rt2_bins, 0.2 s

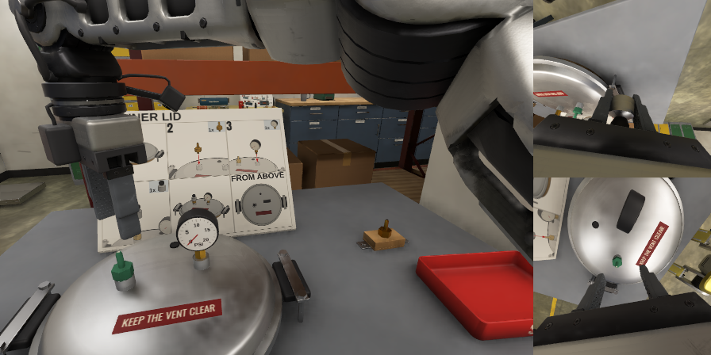R 446 75 178, -1 0 -100, -82 -57 1, 60. L 360 265 120, 44 -24 -87, 48 88 0, 33. Base. Head -15 21. Camera 130 -25 333, 90 -25 -35, -27 -96 0

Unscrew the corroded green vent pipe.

0 133 132 113 127 129 110 117 128 128 128 128 128 128 255 128 128 128 128 128
